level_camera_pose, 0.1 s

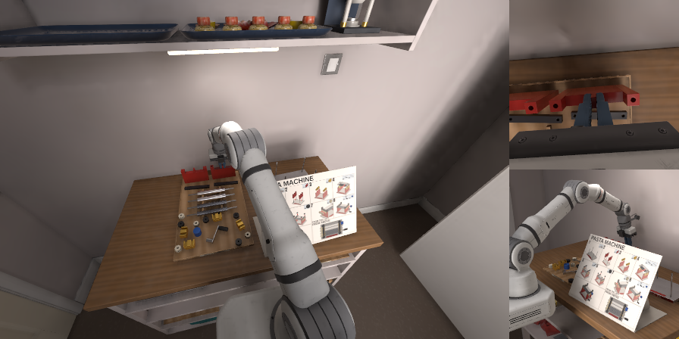R -176 652 761, -4 98 20, 98 -1 21, 8. Base. Camera 1608, 0 67 74, 100 0 0
R456663440496598520598499521008 B500500500

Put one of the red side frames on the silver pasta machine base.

R456659440496598520598499522000
